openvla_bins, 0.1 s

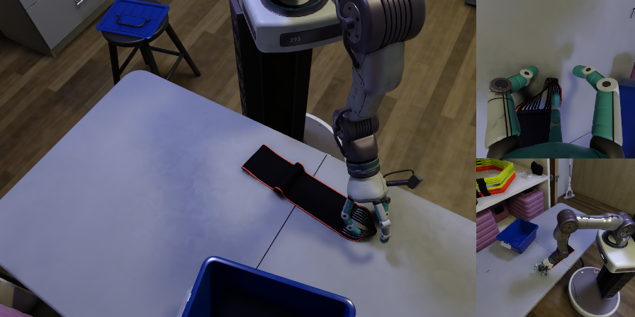R 273 141 801, 26 91 31, -73 40 -56, 55, tips 0 -34 123, 30 17 123, -29 17 123. Camera 799, -8 -52 -85

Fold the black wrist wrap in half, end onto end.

127 128 129 128 128 129 96 128 130 128 126 127 128 130 127 128
